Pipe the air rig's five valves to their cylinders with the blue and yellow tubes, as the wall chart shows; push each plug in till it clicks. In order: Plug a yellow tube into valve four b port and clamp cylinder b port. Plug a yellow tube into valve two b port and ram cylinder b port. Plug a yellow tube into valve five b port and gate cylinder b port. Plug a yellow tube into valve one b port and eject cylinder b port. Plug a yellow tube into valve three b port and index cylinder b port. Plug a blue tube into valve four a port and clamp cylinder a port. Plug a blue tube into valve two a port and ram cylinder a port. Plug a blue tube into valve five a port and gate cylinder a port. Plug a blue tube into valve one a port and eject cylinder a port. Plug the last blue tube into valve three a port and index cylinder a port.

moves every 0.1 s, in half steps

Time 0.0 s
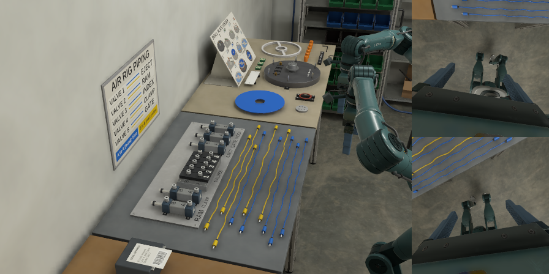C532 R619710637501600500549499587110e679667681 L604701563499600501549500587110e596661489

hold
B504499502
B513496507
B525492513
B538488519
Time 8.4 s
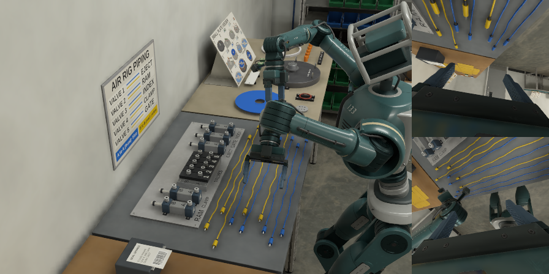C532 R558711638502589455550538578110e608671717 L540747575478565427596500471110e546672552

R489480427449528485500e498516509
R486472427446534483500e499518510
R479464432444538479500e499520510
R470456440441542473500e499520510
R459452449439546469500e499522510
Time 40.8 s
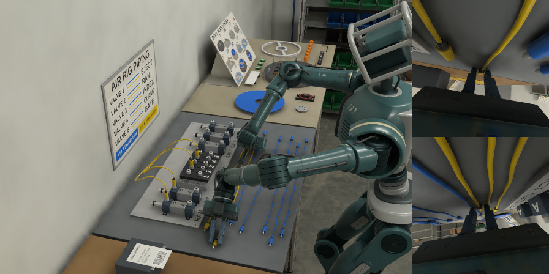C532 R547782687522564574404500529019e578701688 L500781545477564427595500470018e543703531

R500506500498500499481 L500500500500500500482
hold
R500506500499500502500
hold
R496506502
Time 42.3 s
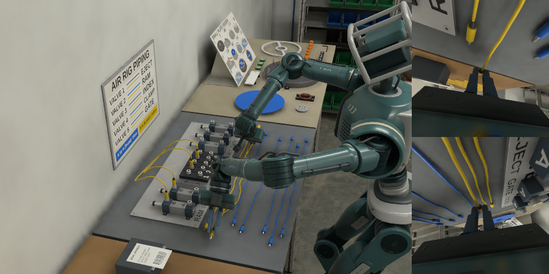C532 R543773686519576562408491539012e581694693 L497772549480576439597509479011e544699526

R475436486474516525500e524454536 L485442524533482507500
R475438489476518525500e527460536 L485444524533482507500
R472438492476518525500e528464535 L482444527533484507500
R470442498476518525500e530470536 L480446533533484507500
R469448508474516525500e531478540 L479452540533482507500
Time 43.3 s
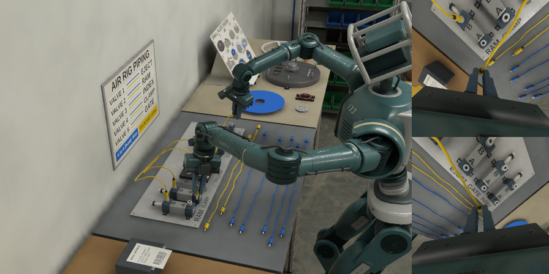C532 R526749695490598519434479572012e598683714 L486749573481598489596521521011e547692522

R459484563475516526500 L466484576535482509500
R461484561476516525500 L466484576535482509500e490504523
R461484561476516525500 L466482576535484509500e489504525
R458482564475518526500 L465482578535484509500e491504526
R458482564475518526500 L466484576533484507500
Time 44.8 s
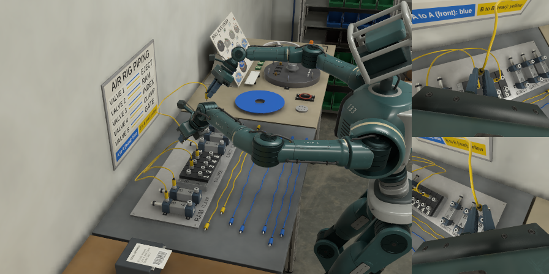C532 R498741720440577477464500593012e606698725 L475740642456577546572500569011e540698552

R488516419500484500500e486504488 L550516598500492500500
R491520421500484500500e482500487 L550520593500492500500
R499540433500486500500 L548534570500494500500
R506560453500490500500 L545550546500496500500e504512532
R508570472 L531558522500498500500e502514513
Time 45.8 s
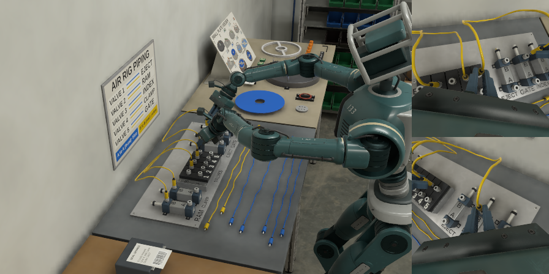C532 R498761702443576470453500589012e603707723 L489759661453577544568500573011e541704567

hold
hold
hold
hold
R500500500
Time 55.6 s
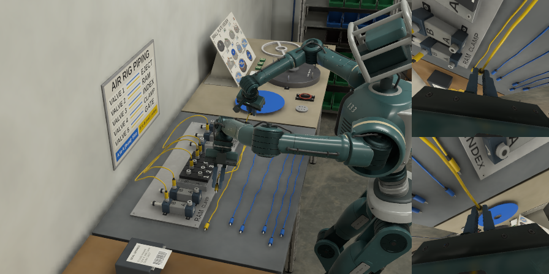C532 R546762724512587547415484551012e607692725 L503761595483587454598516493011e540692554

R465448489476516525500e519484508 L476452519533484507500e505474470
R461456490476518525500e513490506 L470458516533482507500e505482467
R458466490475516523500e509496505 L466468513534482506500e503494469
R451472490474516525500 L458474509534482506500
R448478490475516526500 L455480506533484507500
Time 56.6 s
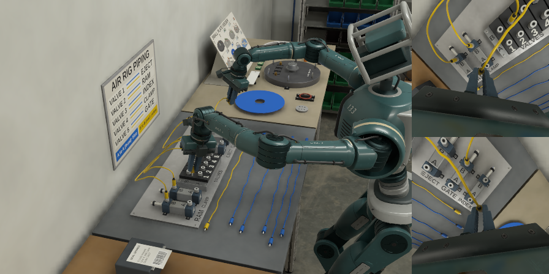C532 R521746719477597506445482581012e608692726 L482746600477597508592519535011e542691538

R444480492478516526500 L451482502533484507500
R444482492476518525500e494506498 L451482502533484507500e503512484
R444480492475518526500 L449482504535482509500e503508484
R444480492475518526500 L449480504535482509500
R444480492476516525500 L451480505533484507500
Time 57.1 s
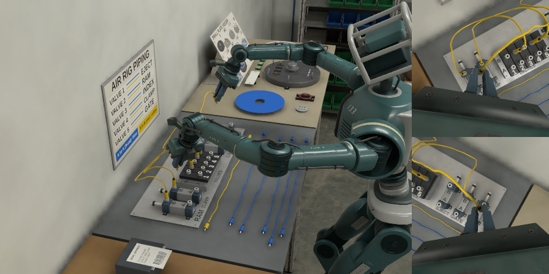C532 R506741717455589491462490592012e606695724 L468741601468589532584511554011e543695534

R442482479476514525500 L459482515533482507500
R444488460478508523500 L471490531530480508500
R455500433484498518500e485514487 L499500557525480505500
R464512406490488512500e477510480 L528510582517482504500
R476518395495482506500 L548518591507486504500
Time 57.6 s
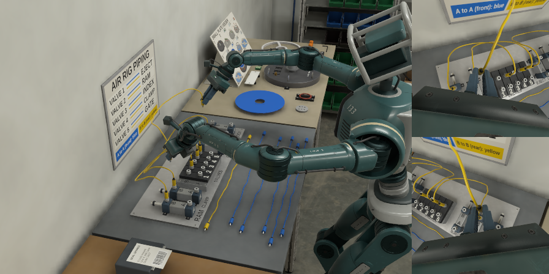C532 R493740703440577479466499594012e600699721 L465740613457577546573500569011e542698534

R487526399499480502500 L555524587502488501500
R498546419500484500500 L553540567500492500500
R506566444500488500500 L544554541500494500500
R508572472 L531560516e499516502
R508566488 L519556503e500516497
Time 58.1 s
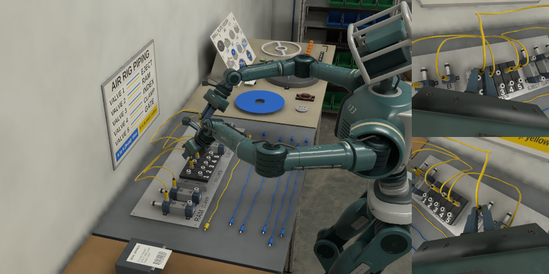C532 R492753685443577471454500589012e596706717 L477751627453577544568500574011e541699539

R506552500 L507544498e499512502
R502536501 L503536497e500512500
R500518503 L500518500e500512500
R500506500 Le500506500
L500502500
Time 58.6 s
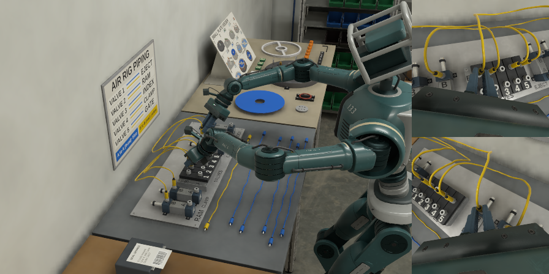C532 R492761685443577471454500589012e597710717 L478759627453577544568500574011e541702539

hold
hold
hold
R500508500 L502504501
R500514500499500502500 L502510501
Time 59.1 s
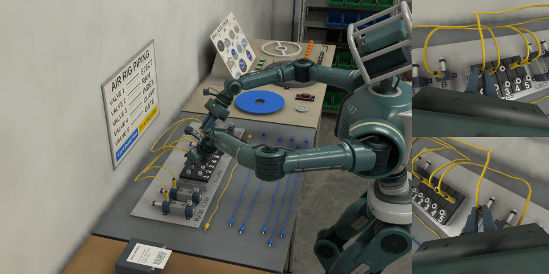C532 R492762685443577471454500589012e596710717 L478759627453576544568500574011e541702539

R500514500 L502512501
R500510500 L500510500
R500510500 L500512500
R500516500 L500516500
R500524500 L503524500
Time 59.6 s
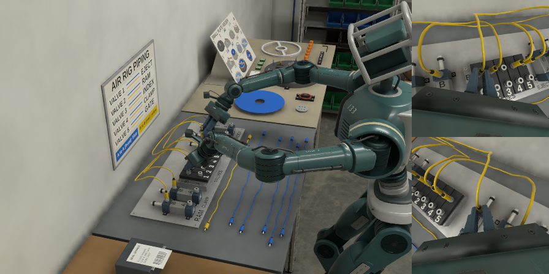C532 R492765685442576470454500589012e597712717 L478762627452576544568500574011e541704540

R501534498e494508495 L503534500
R501538498 L503538500
R501540498 L503540500
R501542498 L503540500
R503538500 L503538500
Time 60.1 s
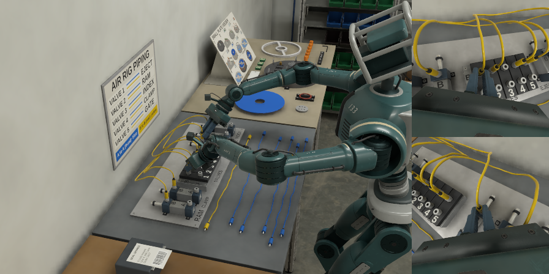C532 R492767685440574470455499589012e597713717 L478764627451574545568500574011e541706539

hold
hold
R503528500 L503528500
R503520500 L503520500
hold
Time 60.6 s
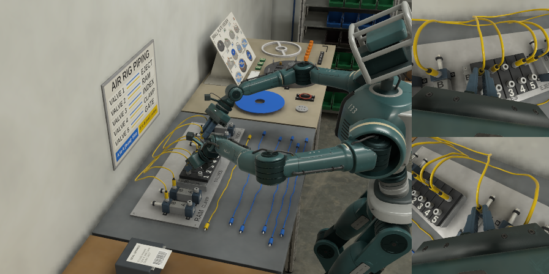C532 R492767685440574470454499589012e597713717 L478764627451575545568500574011e541705539

R503518500 L503518500
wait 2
R503512500501498493510 L503510500497500495510
R503506500501498493508 L503504500497500495511
R498498499500500497500 L503502500
hold
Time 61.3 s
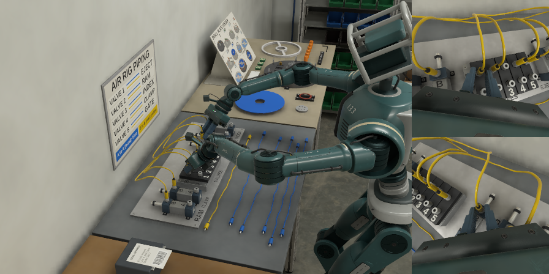C532 R492768685443576470454501589020e596713716 L478765627453577544568500574022e541705540

hold
R502498501501500498500 L500498500
R507484504505498497500 L504484495493504499500
R515466507509494492500e503488505 L510464488486508498500e500466497
R524452512516492487500e499456504 L517450480480514496500e501454498
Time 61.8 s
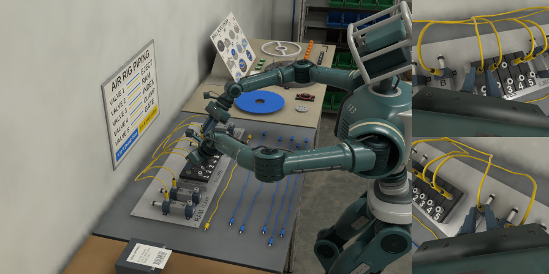C532 R494764685445579472452499588020e597711717 L480761626455579541570503572022e541702539

R530448515521490481500 L519448472473518495500
R534454516525488480500 L517456467468520494500
R535472514524488478500 L516470466468520494500
R532486515525488480500 L514486465467520493500
R532498515525488480500 L511496462467520493500
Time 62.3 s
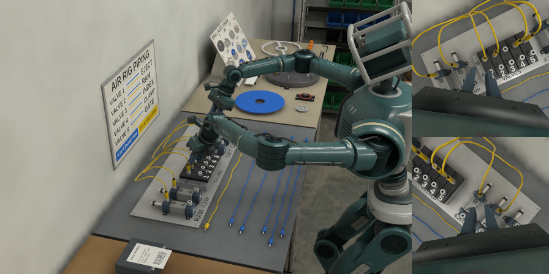C532 R502754689462591485443490581020e596699716 L484751618464590525581517556022e542693539

R534502513525488480500 L511502459467520493500
R532502515524488478500 L510502458468518494500
R532502515524488478500 L510502458468518494500
R531500513524488481500 L508500460468520494500
R532500515524488481500e490480487 L510500461468520494500
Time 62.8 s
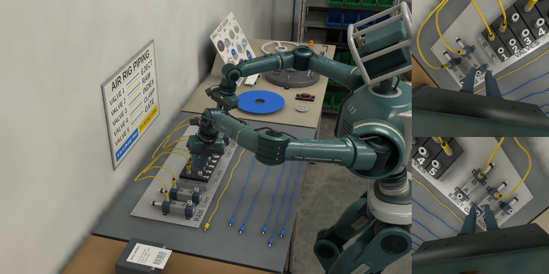C532 R511754693481598503432485571020e593694713 L487751607472596503591525534022e542690542

R532500515525486480500e490478484 L510500461467520493500
R534500513525488480500 L510498458467520493500
R532500515525488480500 L508498460468520494500
R532498515524488478500 L508498460468520494500
R532498515524488478500 L508498460468520494500
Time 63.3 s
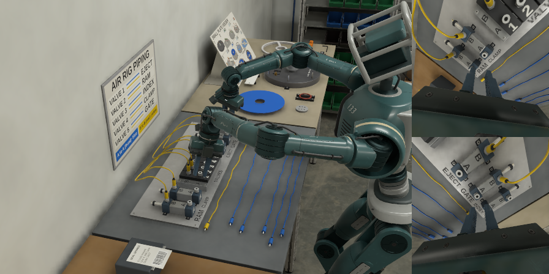C532 R520754697498597524421484559020e591690709 L489751596476595479596527508022e542687545

R532498515525488480500 L507498458467520493500e502486513
R532496515525488480500 L508498460466520494500
R533498517525488480500 L508498460467520495500
R532504515525488480500 L510504458468520494500
R534514516525488480500 L509514455468518494500
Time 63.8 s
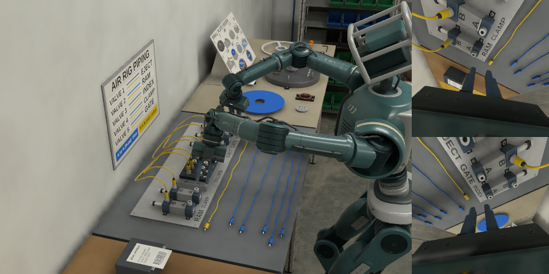C532 R528754701511588546412487546020e589688706 L491751585474586456596520483022e542684546

R535524517524488481500e493498489 L508524454468518494500
R538536517524488481500e492506491 L509538452468520494500
R539546515525488480500 L510550448467520493500
R541554517523490480500 L511556447470520492500
R538554517521490481500 L509558452473518495500
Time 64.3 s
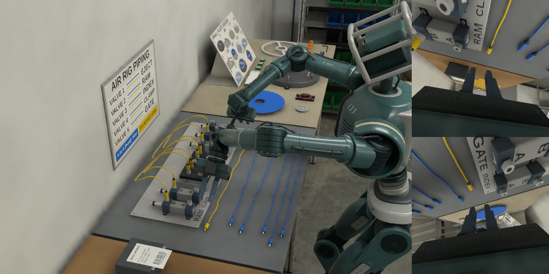C532 R539764705520573565406495534020e587692703 L493761572469572438592507462022e541688546

R531554513517492486500 L507556461477514496500e494542495
R519552508513494490500 L506554474484510497500
R510544506 L503546484491504498500
R506534502503498497500 L501534496e497528503
R500518500 L500518500e498526496
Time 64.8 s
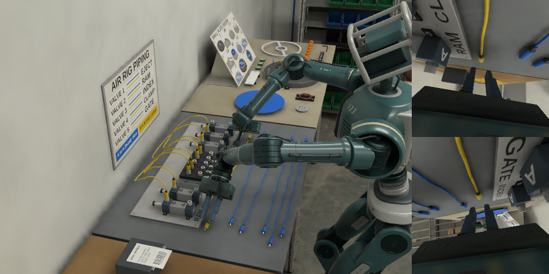C532 R544776707522564573404500529020e585699701 L494774566466564432589500455022e540697547

R498508499 Le499518492
hold
hold
hold
R497510500500498500500 L496510502500502500500
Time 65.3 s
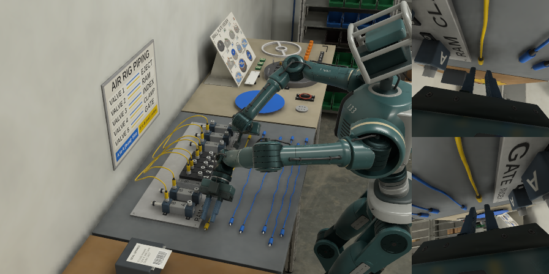C532 R543777707522564573404500529020e584700701 L494775566466564432589500455022e540700545

R494520500499496502500 L493522502
R497526500 L493526502
R499524502500498500500 L496524502
R500518500 L500518500
R498512499 L500514500
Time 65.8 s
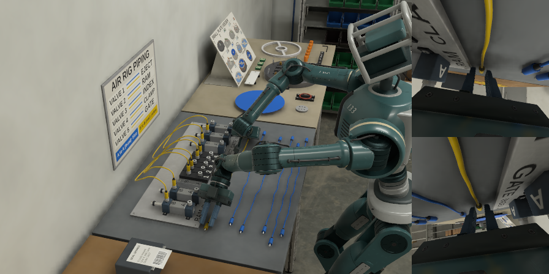C532 R543782707520565573404500527020e584703700 L493780566465564432589500454022e540703547

hold
R500502500 L500502500
R500502500500500500480 L500500500502500501478
hold
L500500500500500500500
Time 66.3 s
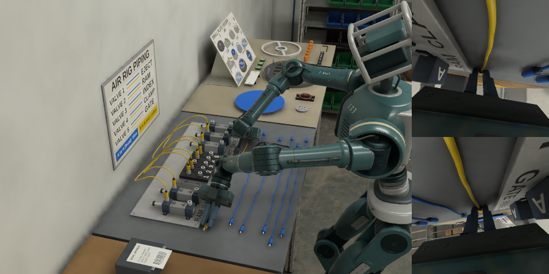C532 R543783707521565574404500527012e583704700 L493781566465565432589500454012e540704547

hold
R499500502499500502500
R494488500495504506500 L496490505507496501500
R490474497491508511500e508474512 L494476510514492502500
R484458491483512517500e511460518 L490460515523486504500
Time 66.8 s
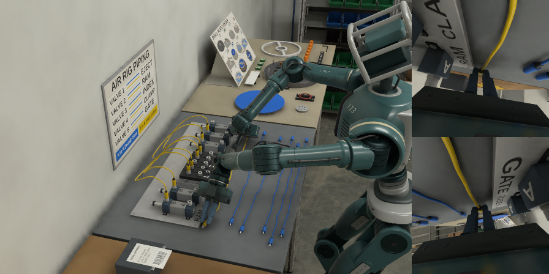C532 R541779707520569570405496531012e584702701 L492778568467569435591504458011e540702546

R478446489479514521500e519458527 L489450519530484505500
R475440489475516523500 L486444522533482505500
R476440488475516523500 L486442525533480505500
R476440488475516523500 L488444524534480503500
R475438489476518525500 L485444524534480503500
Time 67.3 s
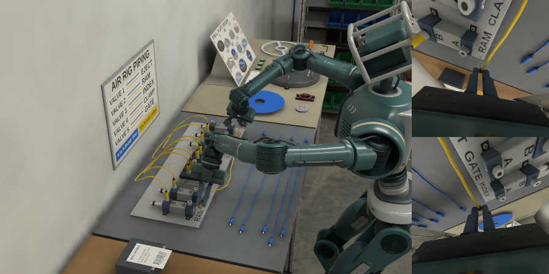C532 R535764704512586550413485546012e590692709 L489763574474585454596517477011e541695538

R473442495478518523500 L484448525533482505500
R473448501475518523500 L482452530534480506500e505478488
R471458509475516523500 L483460535534480506500e504484493
R470464516476516525500 L479464540534480503500
R469472524476516525500e526492525 L478474544534482503500
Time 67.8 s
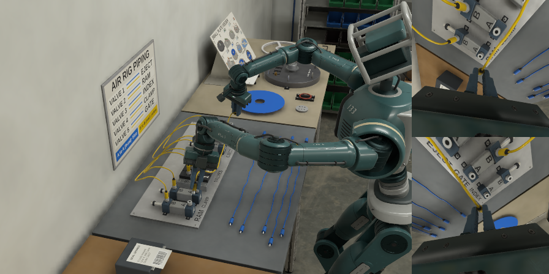C532 R527752705498596529426479563012e597688715 L484752583477595478597524501011e542692535

R468478531476516525500 L477480549533482505500
R467484535476516525500 L477484551534482506500
R466484539475518523500 L474484552534480506500
R466484539475518523500 L476484550534480506500
R466484539475516526500 L474484552533482505500
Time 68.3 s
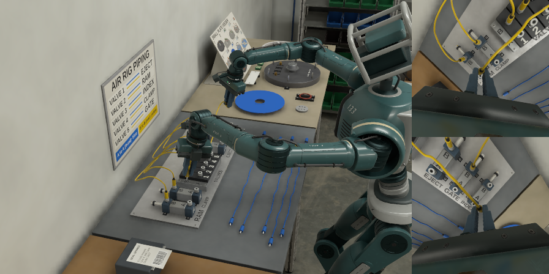C532 R518747715480597510442480579012e603690722 L478747596474597504594524526011e542693537

R466484537476516525500 L476484553533482505500
R466482539476516525500 L474482552536480504500
R466480539476518525500 L474482549536480504500
R466480539476518525500 L473482550534482506500
R466480539476518525500 L473480553534482506500e499504507
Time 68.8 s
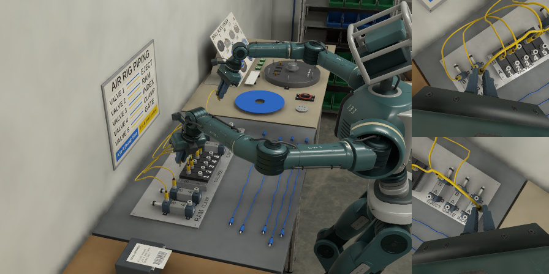C532 R510742726459591494459487590012e607694725 L471742610468590529587515548011e541697540

R466482539476516525500 L474480552534482506500
R466482537476516525500 L477480554534480506500
R468486531478512523500 L485486558533480505500
R474494509480504520500 L503494576529480503500
R482506484484494515500 L525506590521480503500
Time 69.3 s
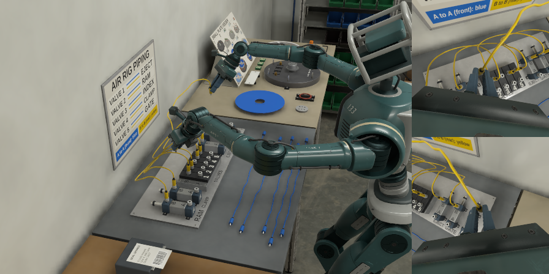C532 R502739732441578481468499595012e608700726 L469739627459578547576501565011e540699543

R493516462492484509500e503516503 L546516594511482502500
R502528449497478503500e500510500 L556526588504484501500
R508548451500480500500 L556540567500488500500e498498536
R513566464500486500500 L551556541500492500500
R513572479500492500500 L533558517
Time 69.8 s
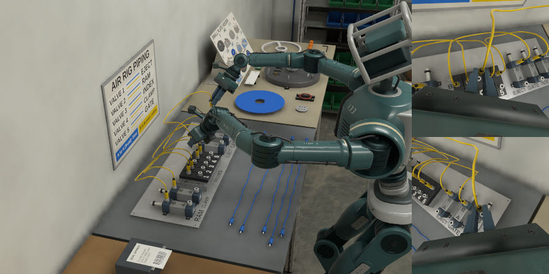C532 R503751721442576471455500589012e609705727 L482749644453576544568500573011e540700552

R509566492 L520560504
R504552498 L507548498
R500536500 L503536497
R500520500 L501518498
R500508500 L500506500
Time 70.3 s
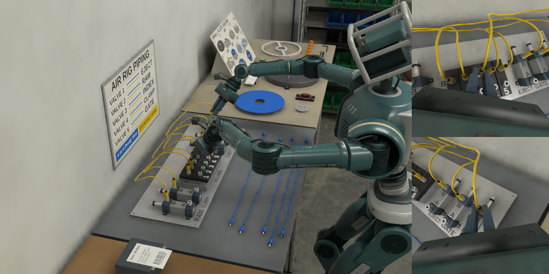C532 R504761720443576470454500589012e609711727 L484759644453576544568500573011e540705552

hold
hold
L500500500
hold
hold
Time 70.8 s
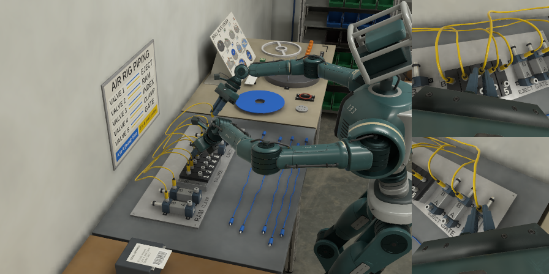C532 R504761720443576470454500589012e609711727 L484759644453576544568500573011e540705552

hold
hold
hold
R500504497 L500506500
R500510497499500502500 L498512499
R498512499 L498514499
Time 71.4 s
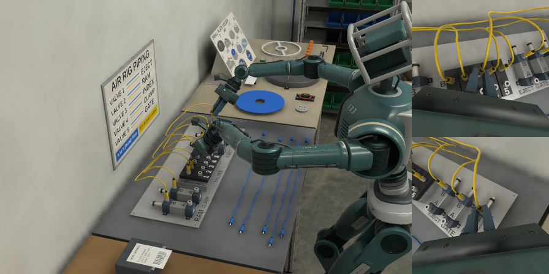C532 R504762720443576470454500589012e609711727 L484760644453576544568500573011e540706552

R500510500 L500512500
R500510500 L502512501
R500516500 L501516498
R500524500 L501524498e499506504
R501532498 L503532500
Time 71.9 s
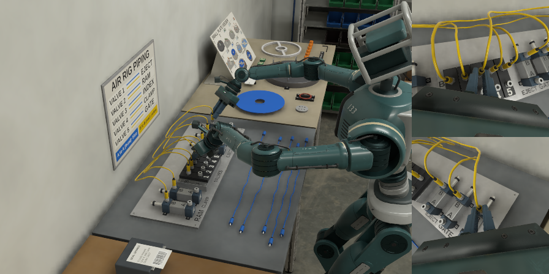C532 R504765720441575470454500589012e609713727 L484763644452576545568500573011e540707552

R501536498 L503536500
R501540498 L503540500497500497500
R503542497 L503540500
R504538498 L504536498
L503538500
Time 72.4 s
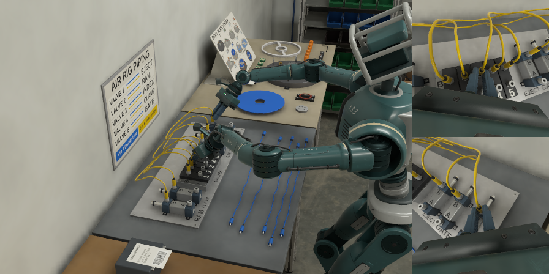C532 R504767720439574470455499589012e610715727 L484764644450574546568500573011e540709552

R503536497 L503536500
R503528497e491498495 L503528500
R501520498e495490496 L503520500
R501518498 L503518500
hold
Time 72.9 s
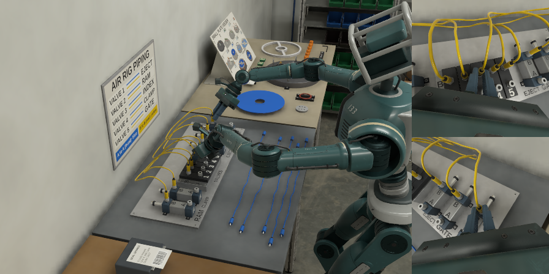C532 R504767720440575470454500589012e609714727 L484764644451575545568500573011e540708552

hold
R501510498501500496510 L501510498497500495510
R501504498501500496507 L501506498497500495507
L501504498
R503490500501498498500 L501492498
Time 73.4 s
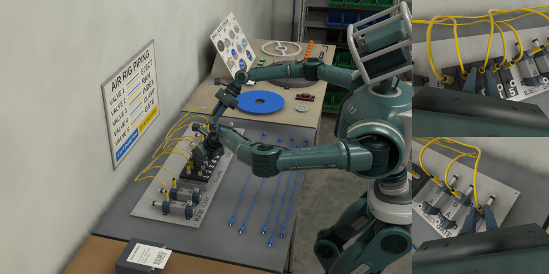C532 R504767720442576470454500589019e609713727 L484765644453576544568500573018e540708552

R509480505505496494500 L505478494493504499500
R516464509511494491500 L510462488484508497500
R526448509517492486500 L520448477477512493500
R535444509524490481500 L525446468471516491500
R537458506527488478500 L525458461468518491500
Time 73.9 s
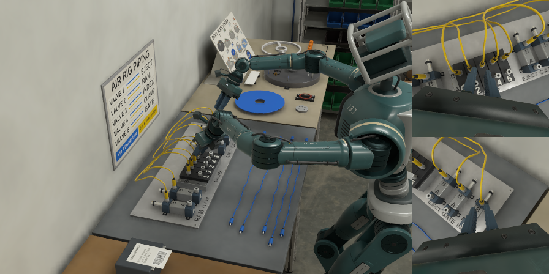C532 R510756722453586478448493585019e610705728 L488754638460585534575510565018e540700551

R538476501527486478500 L525474456467518490500
R538492496527486478500 L525490453465518489500
R539498494527486478500 L523496451467518490500e502474504
R539502494525488477500 L522500450467518490500
R539502494527488478500e497474495 L523502449467520490500
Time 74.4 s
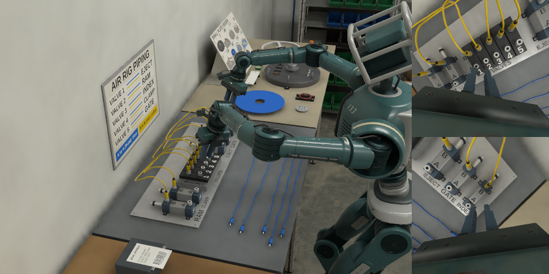C532 R520754721474596496436486575019e610698727 L494752625472595511586520547018e540693551

R539502494527486478500e495474493 L522502450467518490500
R539500494527486478500e494474492 L521500447465518491500
R539500494527488478500 L523498449465518491500
R538498496527488478500 L522498450467518490500
R538498496527486478500 L520500449465518489500
